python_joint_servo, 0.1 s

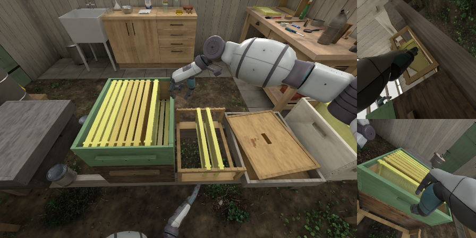R joints 103 37 -82 89 111 -58 -48, 741 -7 978, 1 11 -99, -2 99 11, 22, tips 22 28 153, 23 87 155, 9 54 92. L joints 36 31 -92 95 -85 -69 25, 422 18 582, 94 33 -3, -33 94 7, 35, tips 72 -128 92, 37 -177 120, 6 -190 126. Torso joints 464. Base. Head 0 49. Camera 203 0 1420, 66 0 -75, 0 -100 0
right.servo_j([1.797, 0.644, -1.435, 1.560, 1.933, -1.015, -0.842])
right.gripper.move(0.022)
right.move_thumb(0.022, 0.028, 0.153)
right.move_index(0.023, 0.087, 0.155)
right.move_middle(0.009, 0.054, 0.092)
left.servo_j([0.622, 0.549, -1.599, 1.652, -1.487, -1.208, 0.439])
left.gripper.move(0.035)
left.move_thumb(0.072, -0.128, 0.092)
left.move_index(0.037, -0.177, 0.120)
left.move_middle(0.006, -0.190, 0.126)
torso.move(0.464)
base.move(0.000, 0.000, 0.000)
head.move(0.000, 0.851)

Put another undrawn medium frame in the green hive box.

right.servo_j([1.774, 0.728, -1.416, 1.562, 1.985, -1.049, -0.931])
right.move_thumb(0.021, 0.028, 0.153)
right.move_middle(0.009, 0.054, 0.093)
left.servo_j([0.623, 0.550, -1.599, 1.654, -1.487, -1.208, 0.437])
torso.move(0.463)
